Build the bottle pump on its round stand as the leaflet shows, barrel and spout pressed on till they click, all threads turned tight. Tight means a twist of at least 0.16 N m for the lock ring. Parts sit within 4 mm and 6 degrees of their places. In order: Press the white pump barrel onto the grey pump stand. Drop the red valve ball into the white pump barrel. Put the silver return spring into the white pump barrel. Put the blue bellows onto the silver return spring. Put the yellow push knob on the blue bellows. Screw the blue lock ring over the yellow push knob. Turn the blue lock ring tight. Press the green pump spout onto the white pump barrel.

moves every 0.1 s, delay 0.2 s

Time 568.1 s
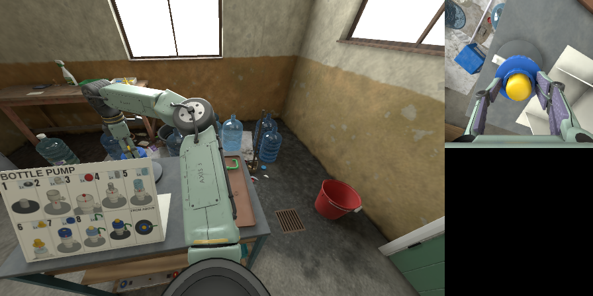C539 R405601372500600500557500418066e486545332

R521476502500503500500e519495500
R538484504500505500500e536498503
R548499505500506500500e548499502
R552510504500507500500e551500500
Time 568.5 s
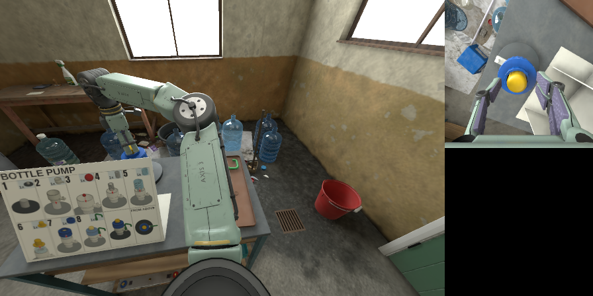C539 R409592372500600500556500417066e489542332

R552516504499507500500e550512502
R551517505499507500500e547516501
R553519505499508500500e547512496
R551518504500508499500e544507491
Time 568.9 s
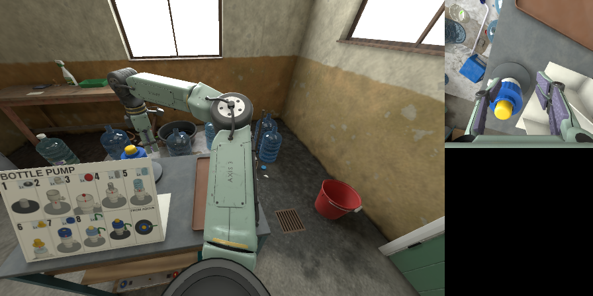C539 R430595374500600501548501412066e510544332

R552517504500508499500
R552518505499507500500
R551518505499507500500
R551518505500508499500
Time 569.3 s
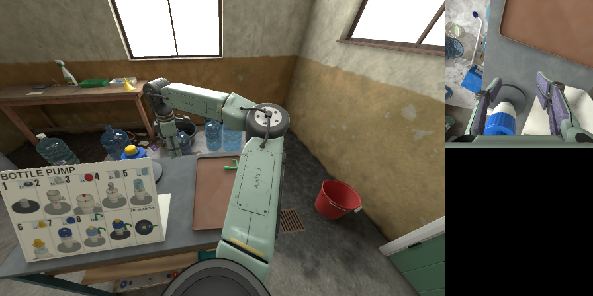C539 R453603376500600501537501407066e530548329

R551517505500508499500
R552518504499507500500
R551518504500507500500
R551518505500508500500
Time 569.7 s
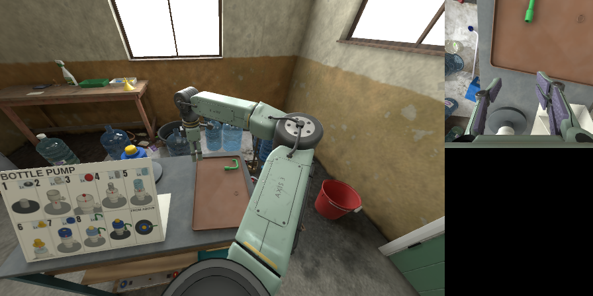C539 R475610378500600500526500403066e546551322

R552518505500508500500
R550518504500507500500e524512482
R550519504500506499500e522513483
R543519504500505499500
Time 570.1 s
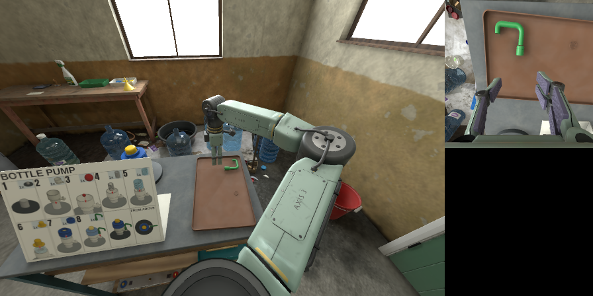C539 R497618380499600500515500401066e559554314

R530517503
R517514501
R506509501
R501505501
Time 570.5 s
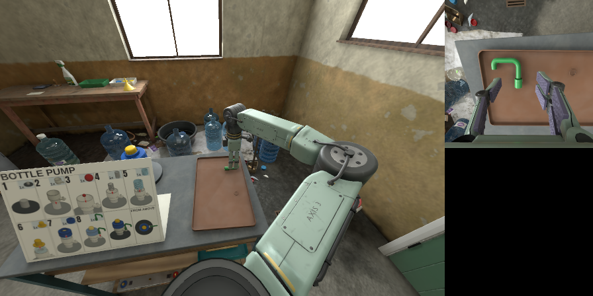C539 R515626381500600500508500400066e567559308

R500502500
hold
hold
hold
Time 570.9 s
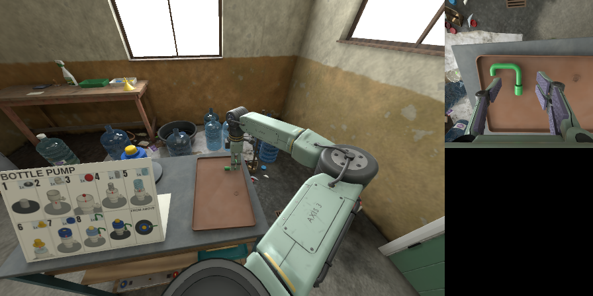C539 R516629382500600500508500400066e567561307

R500510500500500500462
R501520501
R501521501
R500516500
R500509499
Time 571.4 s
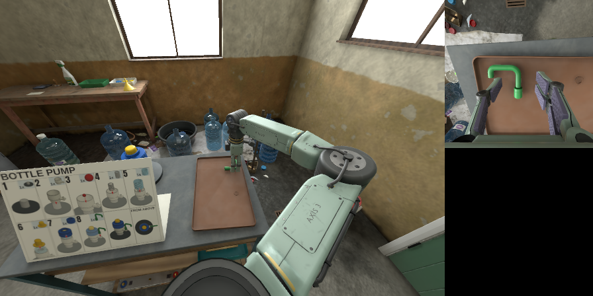C539 R516633382500600500508500400061e568563308

R500506500
hold
R500502500
hold
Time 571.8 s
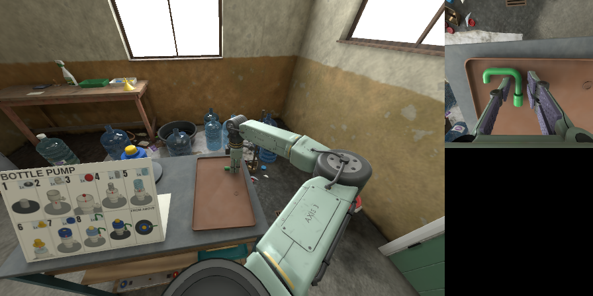C539 R517638382500600500508500400028e568565308

R500500500
R500500500500500500472
hold
hold
hold
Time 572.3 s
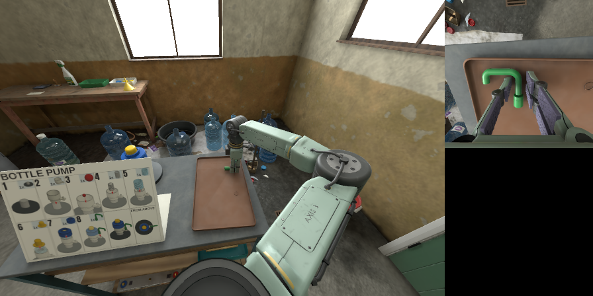C539 R517638382500600500508500400028e568565308

hold
hold
hold
hold
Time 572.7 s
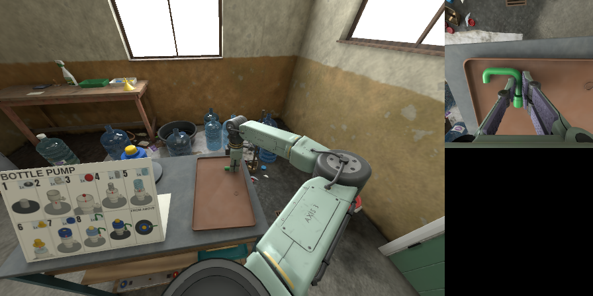C539 R517638382500600500508500400012e568565308

R500498500
R500488500
R500476500500500499500
R501461501500498494500
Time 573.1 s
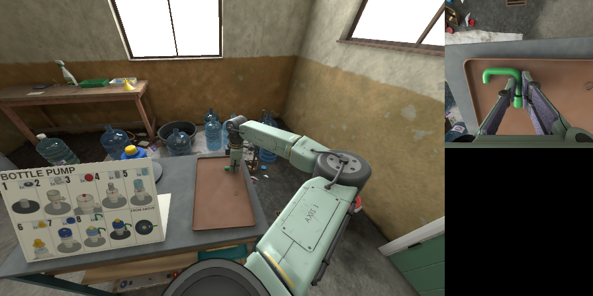C539 R517638382500600500508500400011e568565308

R501451502501495489500
R502445506502492482500
R504446512503489477500
R506449521505489476500e470472514
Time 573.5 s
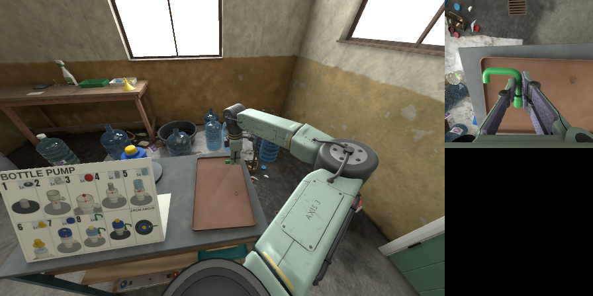C539 R517623382508600501512500401011e565555308

R507453528506489476500e472485516
R509456536507489475500e470486516
R510460540508488475500e470484513
R511465543510488476500e476494513
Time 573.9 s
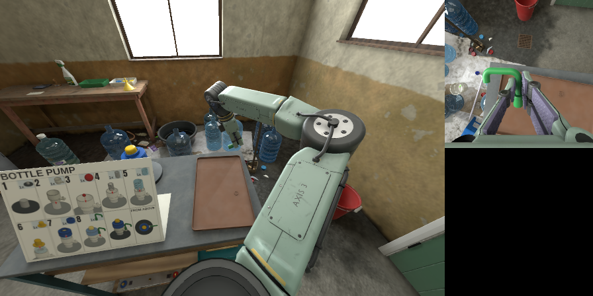C539 R519601390540591511527500404011e553542314

R512467546511488477500e479499513
R512470548512489478500e483504512
R511470550513488477500e486508512
R511472550514488477500e492515512
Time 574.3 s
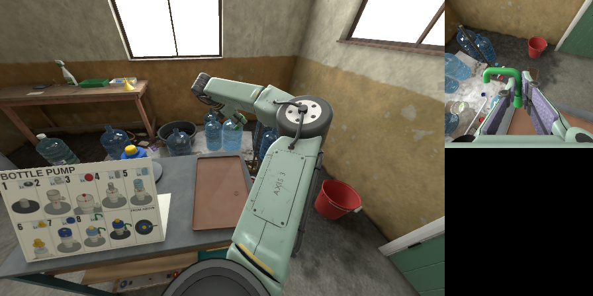C539 R524585408564570530543500410011e541539320

R511472549514488479500e494512509
R511472549515488480500
R511471550516487479500
R510472549517487480500
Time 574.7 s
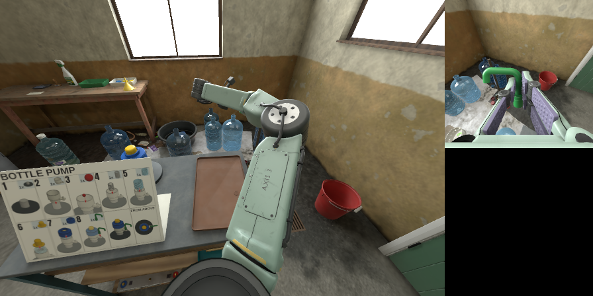C539 R529572429576540552557500418011e536543325

R509474546517488482500e491508507
R508478539513490486500e489506507
R505485527507493492500
R503492515504496496500
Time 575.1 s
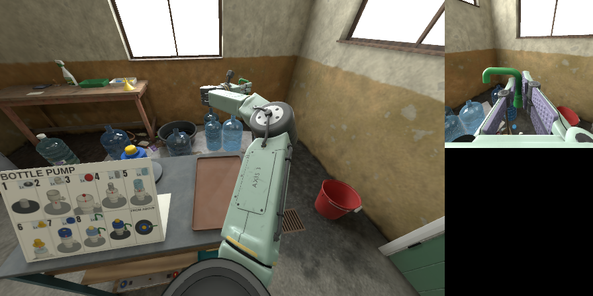C539 R532560447573508568568500427011e531546328

hold
hold
hold
hold
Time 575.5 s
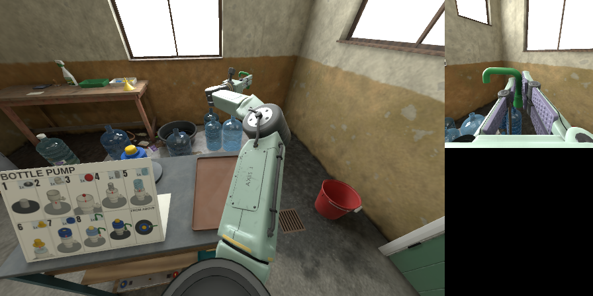C539 R534554457567493573574500432011e529548330

hold
hold
R501501501
hold
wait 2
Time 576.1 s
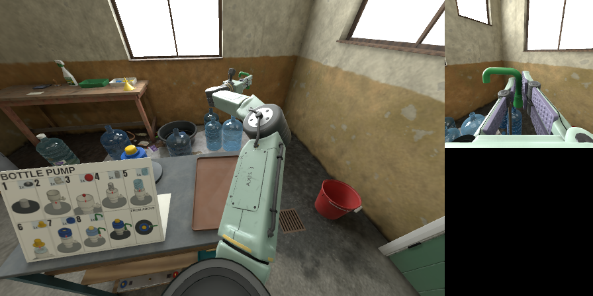C539 R534555457567493574574500432011e529548330

hold
B500501500
B500502499
B499504499
B498506498
B498507498
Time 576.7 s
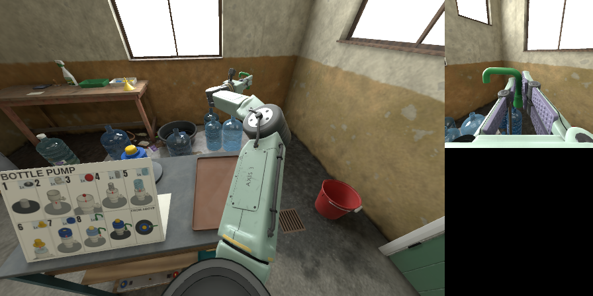C539 R535555457567493574574500432011e529548330

B498508497
B498510497
B498512496
B497514495
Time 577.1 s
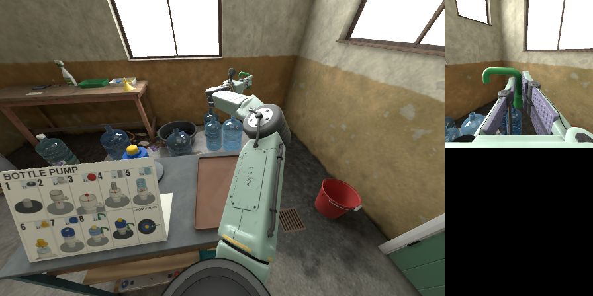C539 R534555457567493574574500433011e529548330

B497515495
B496516495
B496518494
R499500500 B496519493
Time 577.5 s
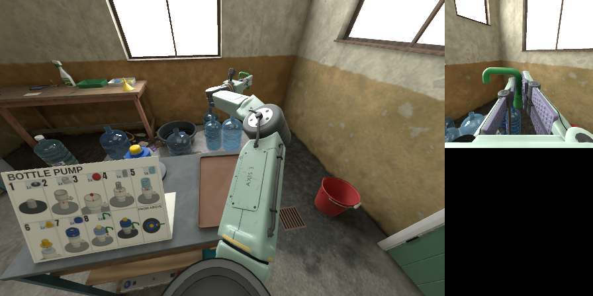C539 R535555457567493574574500432011e528548329

B496521493
B495523493
B495524492
B494525492
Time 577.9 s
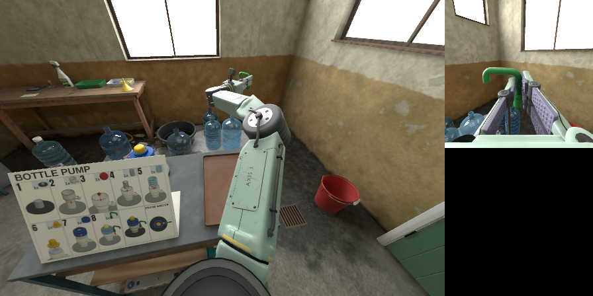C539 R534555457567493574574500433011e529548330

B494527491
B494528491
B494529490
B494531490
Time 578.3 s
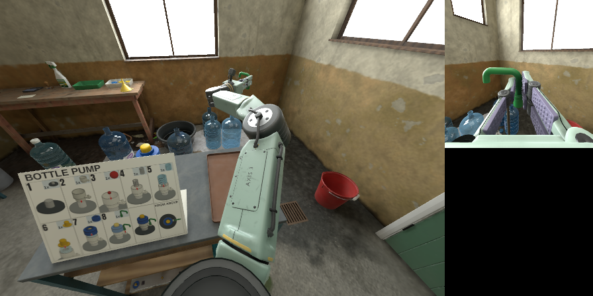C539 R534555457567493574574500432011e528548329

B493532489
B493533489
B493534489
B493535489
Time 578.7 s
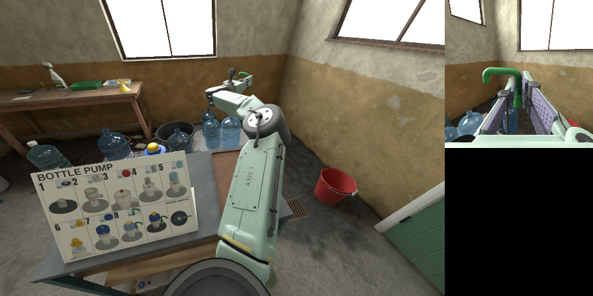C539 R534555457567493574574500433011e529548330

B492536488
B492538487
B492537488
B492538488
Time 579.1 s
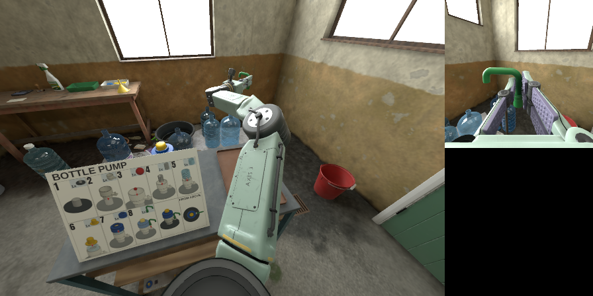C539 R534555457567493574574500432011e529548330

B491541486
B491541486
B491542486
B491543486
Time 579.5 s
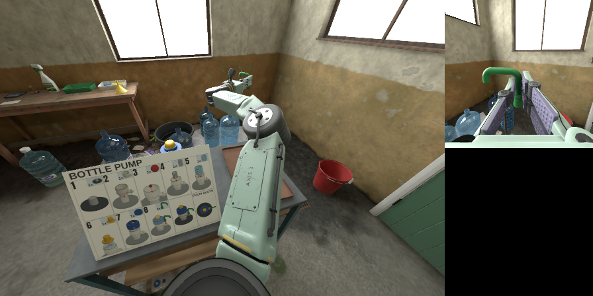C539 R534555457567493574574500433011e529548330

B491544486
B491544486
B491544485
B491545485
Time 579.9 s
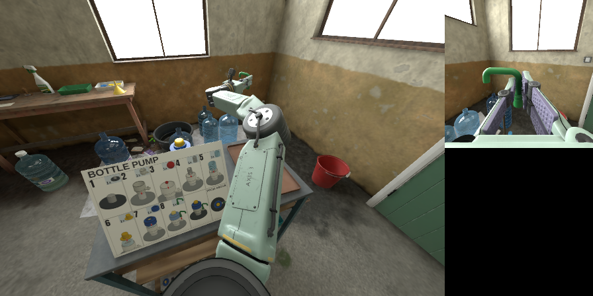C539 R534555457567493574574500433011e527548329

B490546485
B490546485
B490546485
B491547484
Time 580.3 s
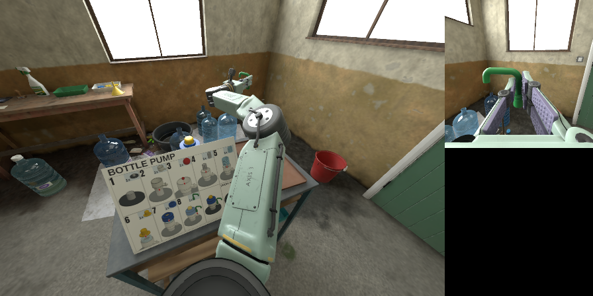C539 R534555457567493574574500433011e527548329

B491547484
B490547484
B490547485
B490548484
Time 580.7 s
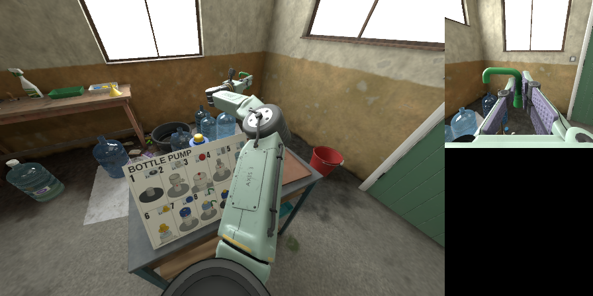C539 R534555457567493574574500433011e527548329

B490549484
B490549484
B490547485
B490547484
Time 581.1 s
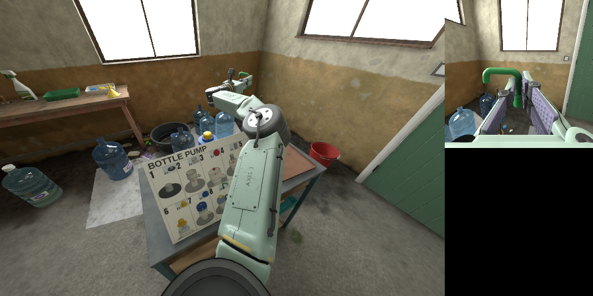C539 R534555457567493574574500433011e529548330

B490548484
B490547485
B490547485
B491546485
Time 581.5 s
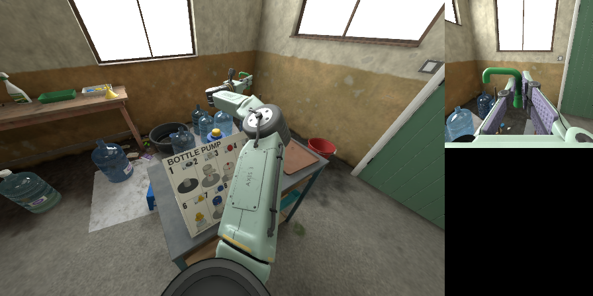C539 R534555457567493574574500433011e529548330

B491547484
B490546484
B490546485
B490545485
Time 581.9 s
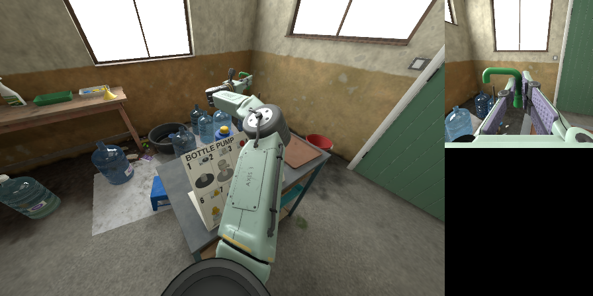C539 R534555457567493574574500433011e529548330

B491544486
B491544485
B491544485
B491542486
